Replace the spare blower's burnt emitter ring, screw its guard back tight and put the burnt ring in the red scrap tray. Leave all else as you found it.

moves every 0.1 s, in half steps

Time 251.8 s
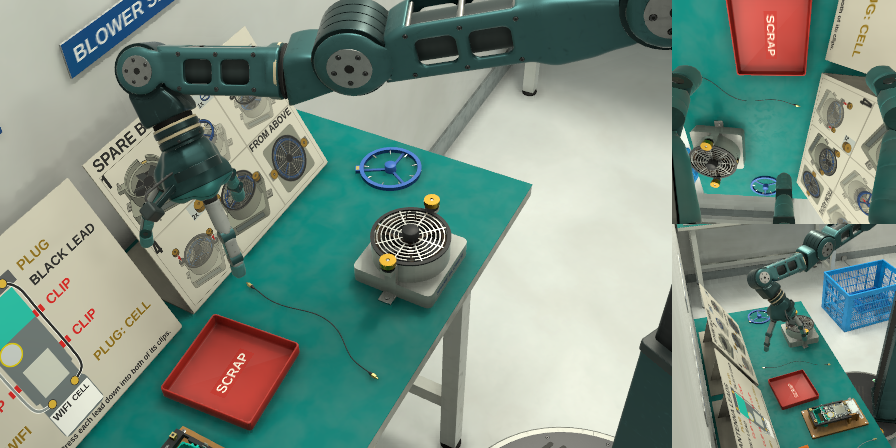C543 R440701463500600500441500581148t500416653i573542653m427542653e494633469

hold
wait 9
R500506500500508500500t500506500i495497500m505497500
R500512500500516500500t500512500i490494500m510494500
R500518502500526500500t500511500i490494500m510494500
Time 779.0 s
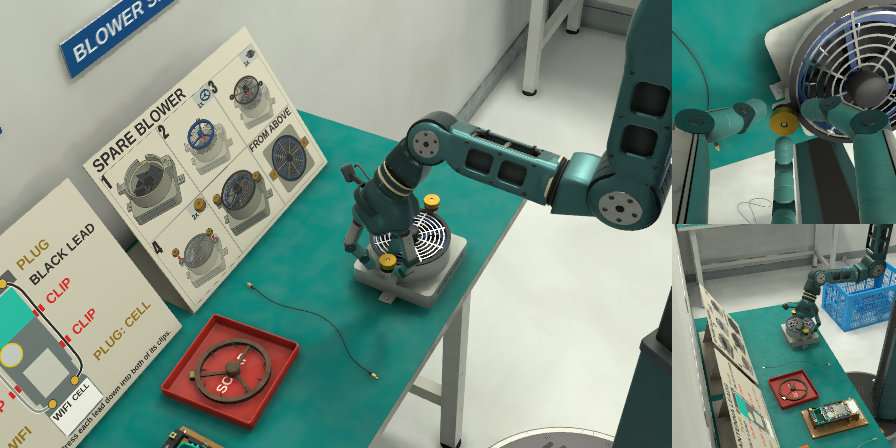C543 R502741485500600500598500522037t500473652i523513653m477513652e577681458

R498500502500406500500
R498500500500408500500
R500500500500408500500
R500500500500408500500
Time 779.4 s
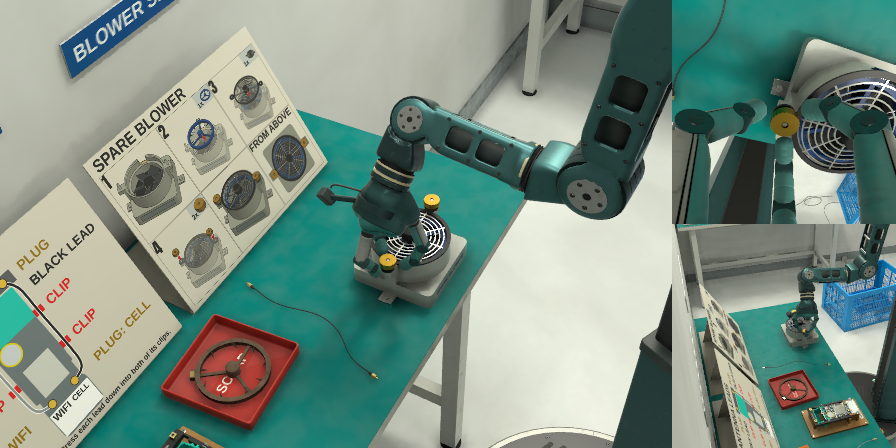C543 R502741485499600501562500578037t500473652i523513653m477513652e569681463

R498500502498410500500
R498500502498426498500
R500500502500446498500
R500500500500470498500
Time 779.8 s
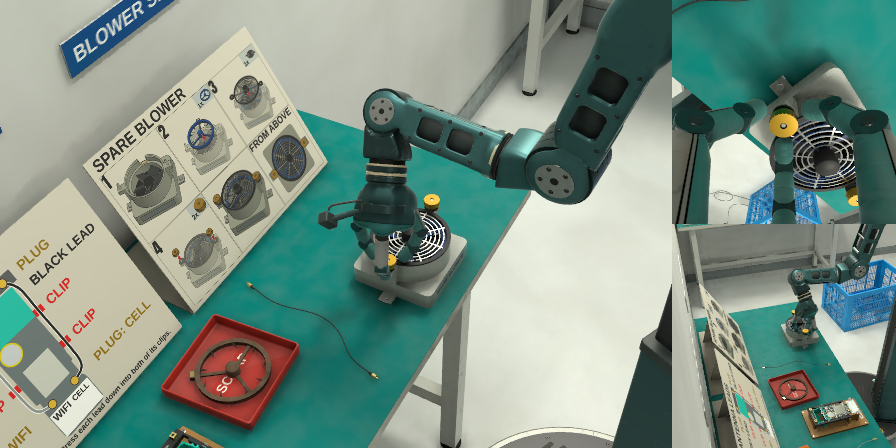C543 R501741485499600500512500599037t500473652i523513653m477513652e560679468

hold
R500500500500498500500
R500500500
hold
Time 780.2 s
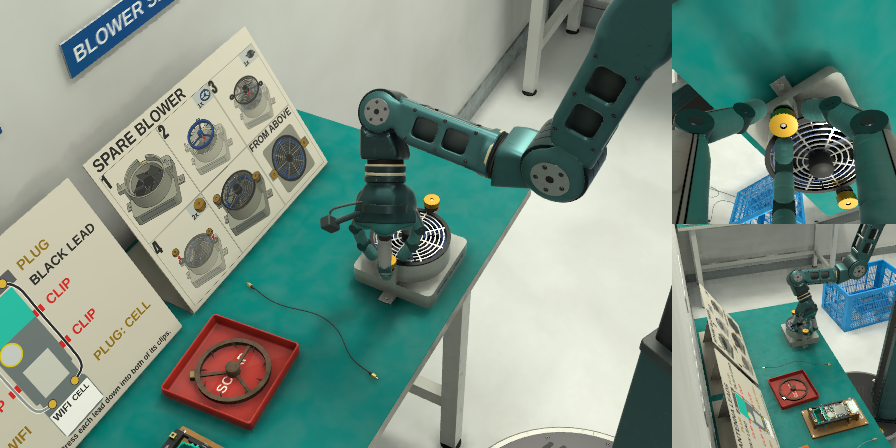C543 R501741485500600500507500600037t500473652i523513653m477513652e559679469

Rt500502500i498499500m501499500
Rt500505500i496497500m504498500
hold
Rt500505500i495497500m504498500
Rt500505500i495497500m504498500
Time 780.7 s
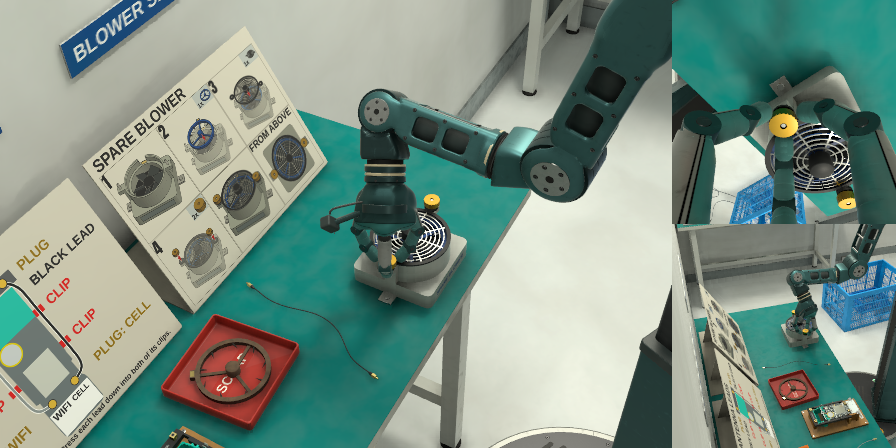C543 R501741485500600500507500600026t500479652i518510653m481511652e559679469

Rt500505500i495497500m504498500
Rt500499500i495497500m502499500
Rt500504498i494497497m505497497
Rt500510495i489493493m512493494
hold
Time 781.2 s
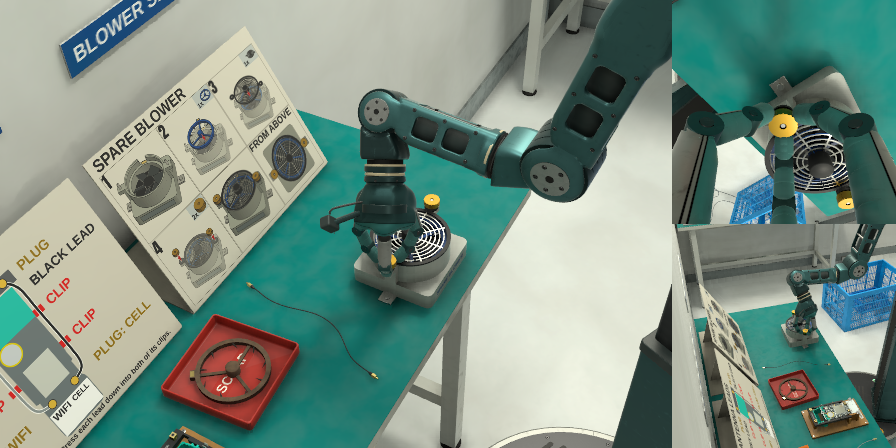C543 R501741485500600500507500600021t500481652i515509652m483510652e559679469

R500500500500502500500
R500498500500508500500
R502498500500518500500
R502498498500530500500
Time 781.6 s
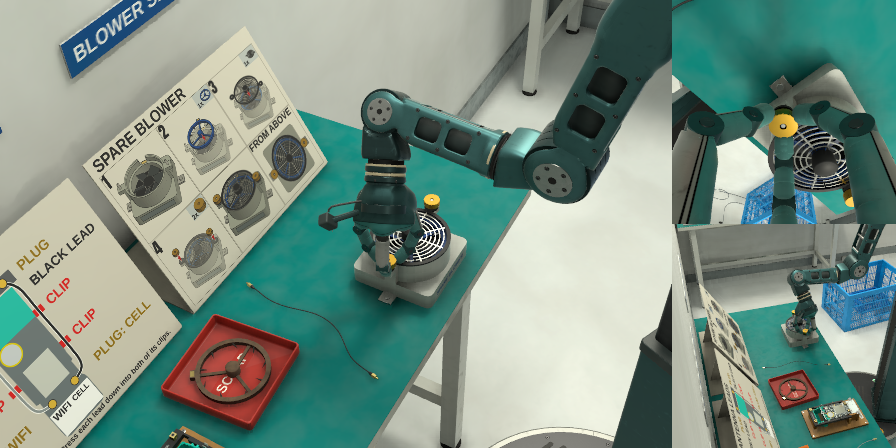C543 R501741485500600500516500599021t500481652i515509652m483510652e560679468

R502498498500540500500
R502498500500546500500t500509496i488493494m512493494
R500498500500546500500t500510496i487492493m513492493
R500498500500546500500t500512495i485491492m515491492
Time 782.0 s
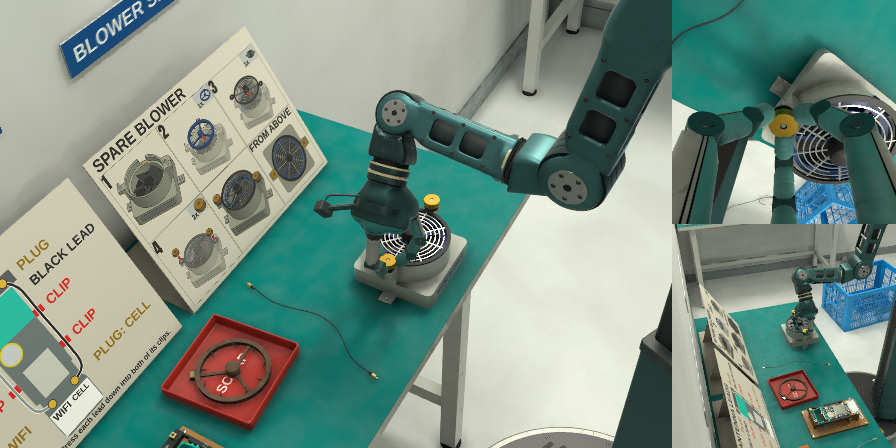C543 R501741485500600500547500588021t500482652i516509652m483510652e565680466

R500498500500546502500i484491491m515490491
R500498500500546502500
R500498498502546500500
R500498498502546500500
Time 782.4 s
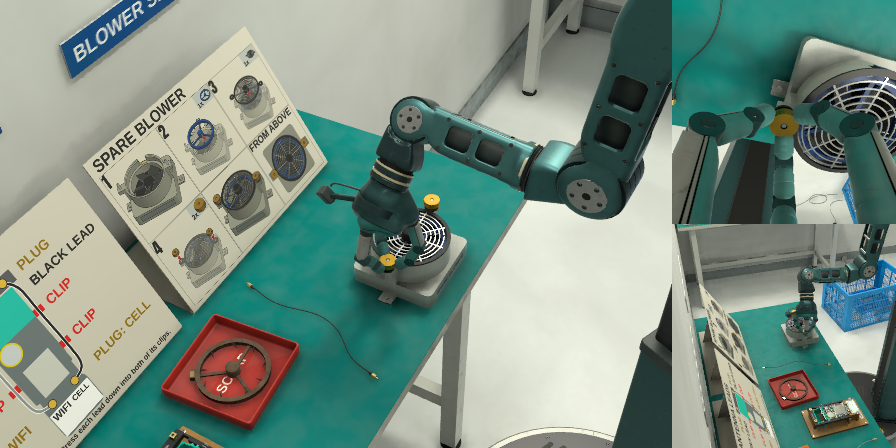C543 R501741485500600500574500567020t500482652i516509652m483510652e570681463

R502498498500546502500
R500498500500546502500
R500498498500546500500
R500498498500546500500
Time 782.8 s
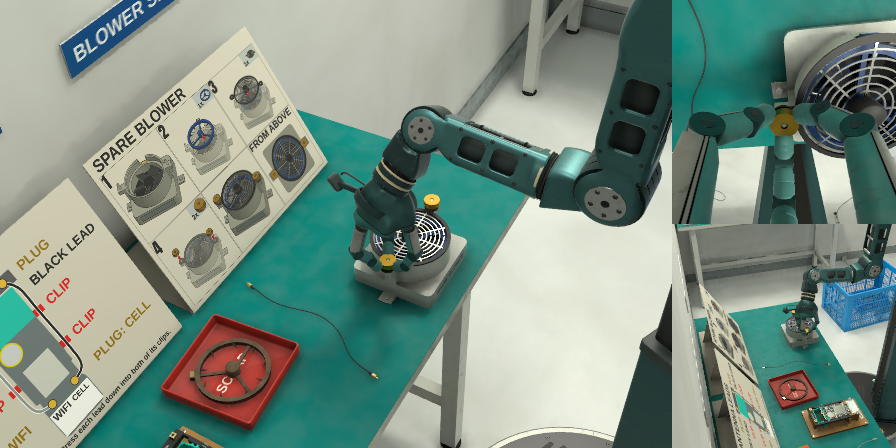C543 R501741485500600500592500539020t500482652i516509652m484509651e575681459

R500498500500544500500
R500498500500534500500
R500498500502522500500
R500498500502518500500
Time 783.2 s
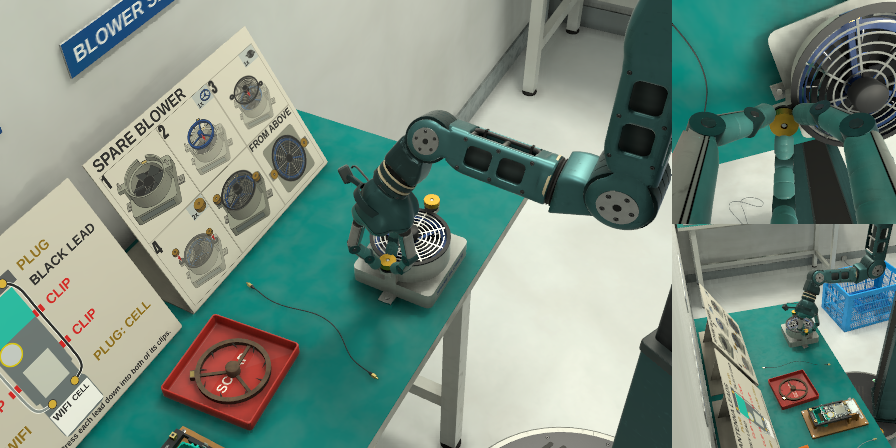C543 R501741485500600500598500517020t500482652i516509652m484509651e577681458

R500500500500516500500
R500500500500494500500
hold
hold
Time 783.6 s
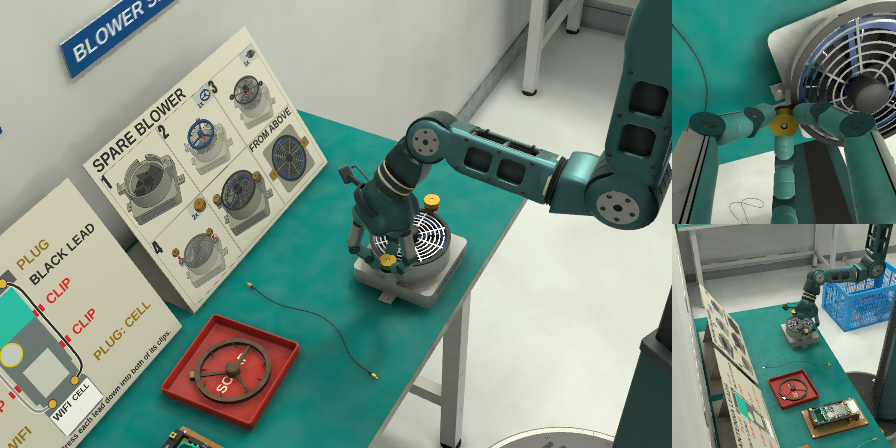C543 R501741485500600500598500518020t500482652i516509652m484509651e578681458

hold
hold
R500500500500504500500
R500500500500506500500
R500500500500508500500
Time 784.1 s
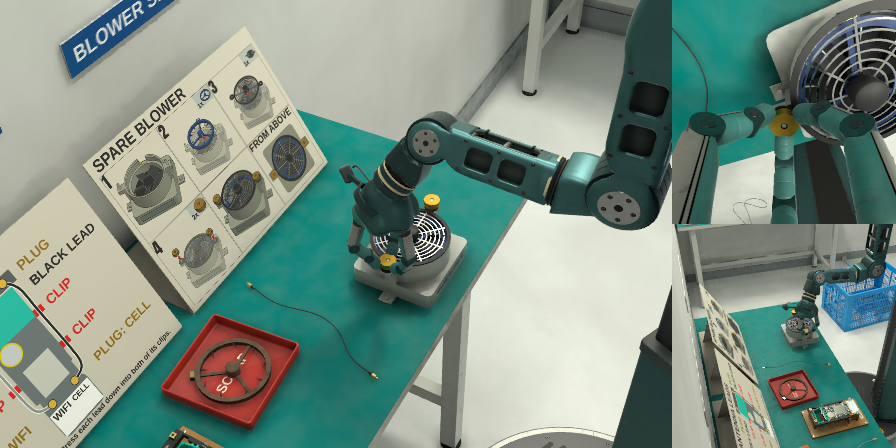C543 R501741485500600500599500516020t500482652i516509652m484509651e578681458

R500500500500510500500
R500498500500512500500
R500498500500514500500
R500500498500514500500
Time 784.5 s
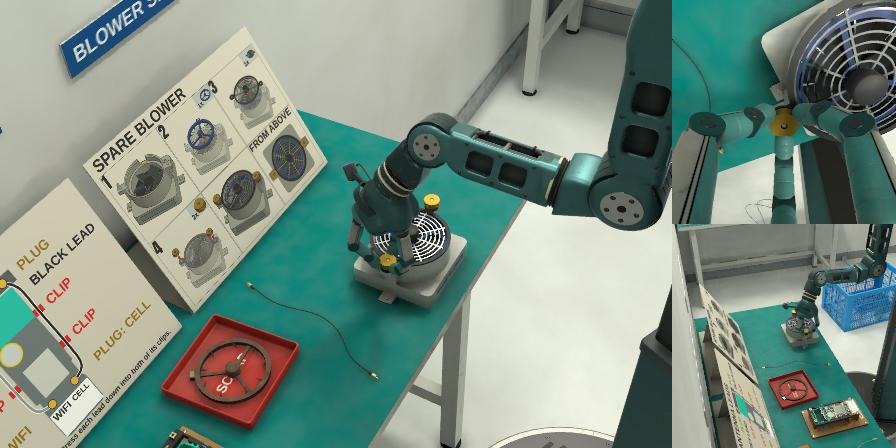C543 R501741485500600500600500507020t500482652i516509652m484509651e578681457

R500500498500512500500
R500500500500512500500t500512494m514492493
R500500500500512500500
R500498500500510500500
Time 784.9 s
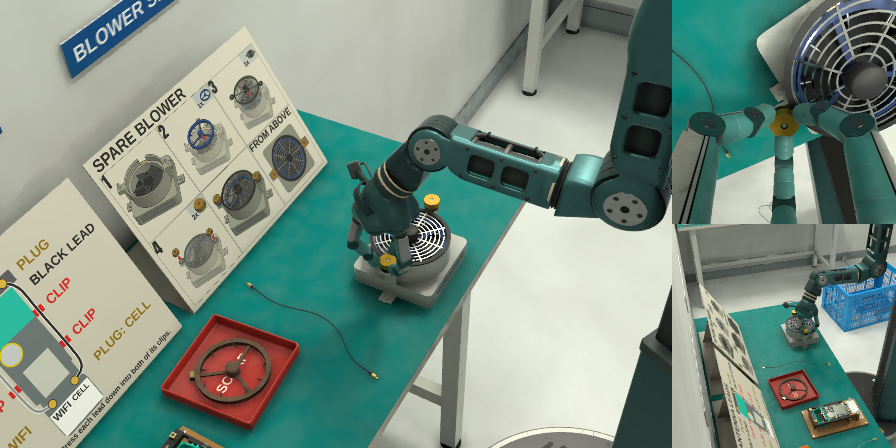C543 R501741485500600500600500499020t500482652i516509652m484509652e579681457

R500498500500508500500
R500500500
R500500500500504500500
R500500498500506500500
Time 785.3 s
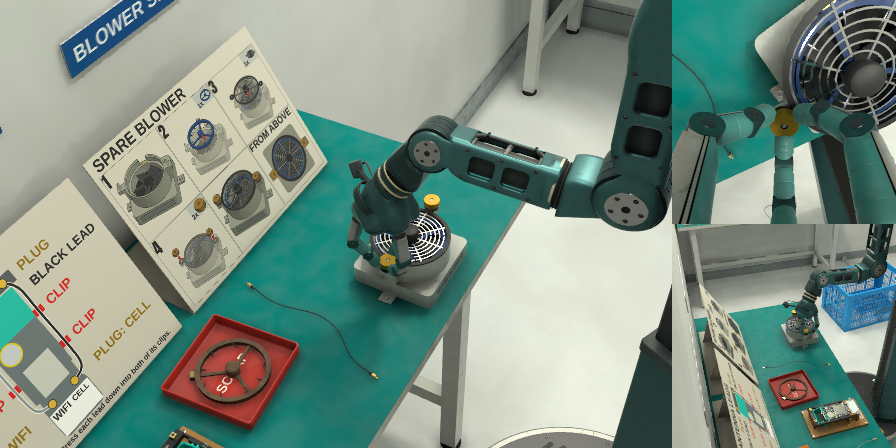C543 R501741485500600500600500496020t500483652i516509652m484510652e579681457

hold
R500500500500504500500
R500500500500506500500
R500500500500506500500
